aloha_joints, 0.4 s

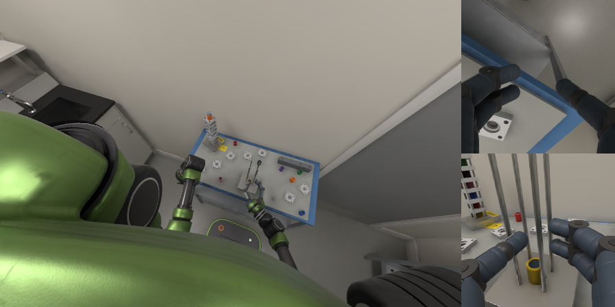R joints -30 -27 88 127 -42 -46, 384 2 113, 92 38 0, 38 -92 0, 20, tips 0 -19 145, 12 18 146, -12 18 146. L joints 14 -21 114 -39 -103 -80, 283 339 59, 0 0 -100, -50 87 0, 35, tips 0 27 145, 12 -25 147, -12 -25 147. Torso joints 772. Base. Camera 93 23 910, 46 17 -87, 34 -94 0
[0.238, -0.368, 1.996, -0.683, -1.795, -1.389, 0.28, 0.000, 0.027, 0.145, 0.012, -0.025, 0.147, -0.012, -0.025, 0.147, -0.527, -0.474, 1.541, 2.222, -0.733, -0.799, 0.16, 0.000, -0.019, 0.145, 0.012, 0.018, 0.146, -0.012, 0.018, 0.146, 0.772, 0.000, 0.000, 0.000]

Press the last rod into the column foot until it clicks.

[0.238, -0.368, 1.996, -0.683, -1.795, -1.389, 0.28, 0.000, 0.027, 0.145, 0.012, -0.025, 0.147, -0.012, -0.025, 0.147, -0.527, -0.493, 1.596, 2.187, -0.712, -0.753, 0.19, 0.000, -0.021, 0.145, 0.012, 0.020, 0.146, -0.012, 0.020, 0.146, 0.772, 0.000, 0.000, 0.000]
